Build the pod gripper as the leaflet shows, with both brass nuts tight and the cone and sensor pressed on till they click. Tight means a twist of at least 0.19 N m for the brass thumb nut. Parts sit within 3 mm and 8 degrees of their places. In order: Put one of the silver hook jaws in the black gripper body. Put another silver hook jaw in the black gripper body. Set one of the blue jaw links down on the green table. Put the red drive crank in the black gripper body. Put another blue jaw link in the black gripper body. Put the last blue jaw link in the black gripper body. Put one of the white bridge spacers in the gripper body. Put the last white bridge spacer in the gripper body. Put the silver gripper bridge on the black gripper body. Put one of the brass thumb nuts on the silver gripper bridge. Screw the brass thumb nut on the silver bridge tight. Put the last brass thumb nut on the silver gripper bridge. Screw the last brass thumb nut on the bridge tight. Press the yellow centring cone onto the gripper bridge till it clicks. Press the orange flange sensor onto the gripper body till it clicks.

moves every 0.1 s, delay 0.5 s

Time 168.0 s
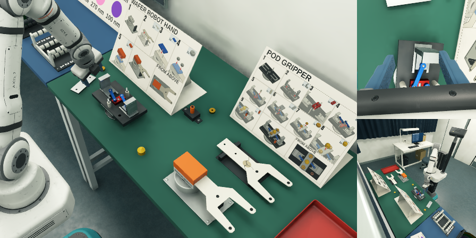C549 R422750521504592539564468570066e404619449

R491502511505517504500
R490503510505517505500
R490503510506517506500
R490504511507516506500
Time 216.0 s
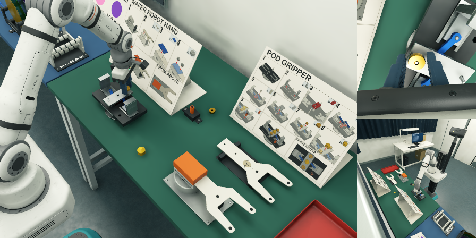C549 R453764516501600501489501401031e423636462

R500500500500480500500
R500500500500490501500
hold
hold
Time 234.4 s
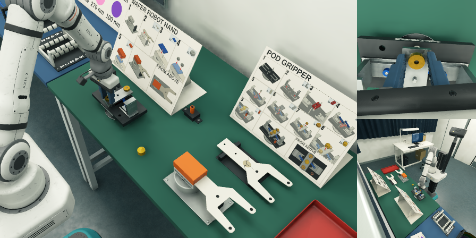C549 R437763503501600501413500549032e414627456

R500499500500447500500
R500499499500446500500
R500500500500446500500
R500500500500447500500
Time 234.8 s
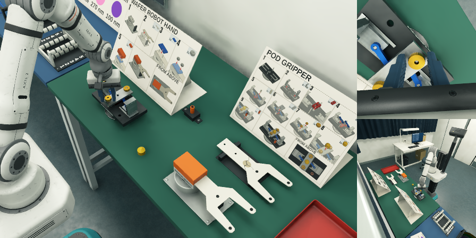C549 R437763503501600501404501473032e414627456

R500500500500448500500
R500500500500452500500
R500500500500459500468
R500500500500470500500
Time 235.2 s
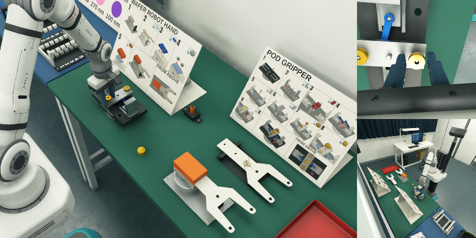C549 R437763503501600501452501413032e414627456

R500499500500480500500
R500499500500489500500
hold
hold
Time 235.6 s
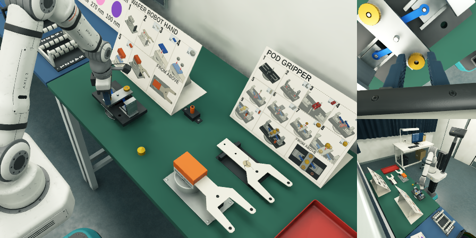C549 R437763503501600501522501403032e414627456

hold
hold
hold
hold
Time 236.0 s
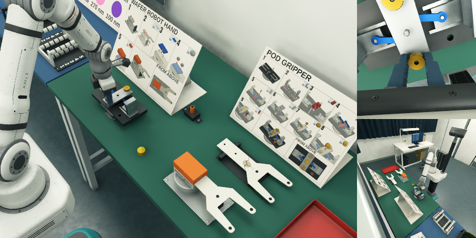C549 R437763503501600501547501412024e414627456

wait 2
R500499499500523500500
R500499499500546500500
R500499500500556500500
R500499500500556500500
R500499500500556500500
R500499500500556499500
R500499500500556499500
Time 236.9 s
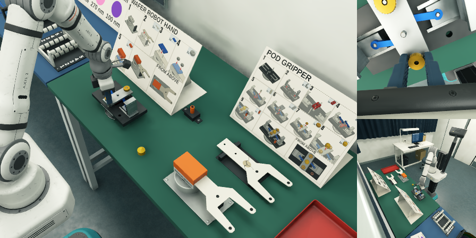C549 R437763503501600501516501401024e414627456

R500499500501556500500
R500499500501556500500
R500499500500556499500
R500499500500556499500
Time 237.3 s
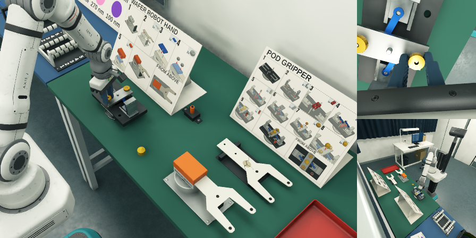C549 R437763503501600501438501422024e414627456

R500499500500556500500
R500499500500556500500
R500499500500556499500
R501499500500556499500
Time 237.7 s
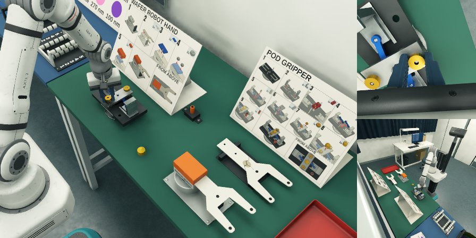C549 R437763503501600501400501493024e414627456

R501499500500556499500
R501499500500556499500
R501499500500556499500
R501499500500556499500
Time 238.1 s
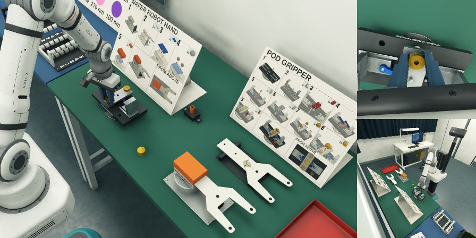C549 R436763503501600501427500569024e414627456

R501499500500557499500
R501499500501557499500
R501499499501556499500
R501499499500556500500
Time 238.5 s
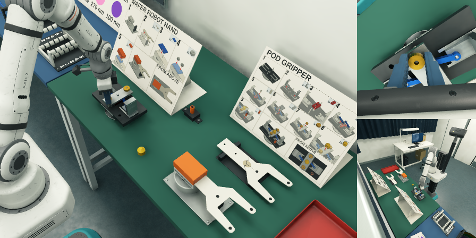C549 R436763503501600501501499600024e414627456

R500499499500555500500
R500499499500549499500
R500499499500542499510
R500499499500531500508
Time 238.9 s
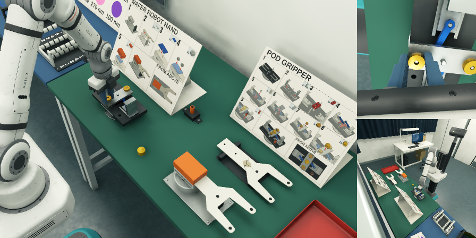C549 R436763503501600501575499566024e414627456

R500499499500517500500
R500499500500487499500
R500500500500459500500
R500500500500446500500
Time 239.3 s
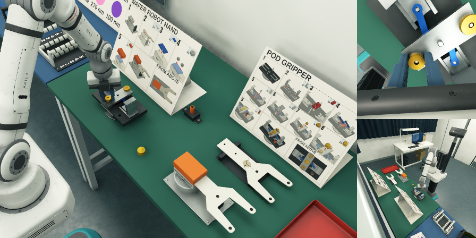C549 R437763503501600501600499499024e414627456

R500500500500444500500
R500500500500444500500
R500500500500444500500
R500499500499444500500
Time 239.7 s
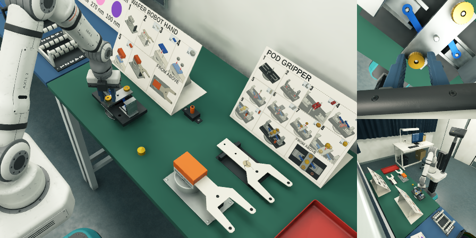C549 R436763503501600501599499513032e414627456

R500499499499444500500
R500500500500444501500
R500500500500444501500
R500500500500444500500
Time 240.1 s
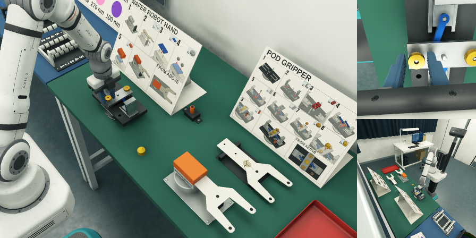C549 R437763503501600501557498582032e414627456

R500500500500443500500
R500500500500443500500
R500500500500444500500
R500499499499444500500
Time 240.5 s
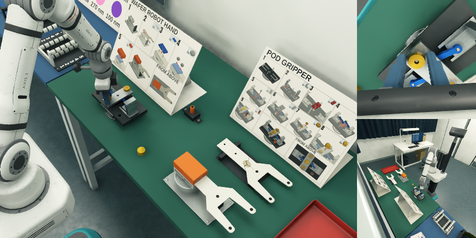C549 R437763503501600501478499598032e414627456

R500499499499444500500
R500500500500444500500
R500500500500444500500
R500500500500444500500
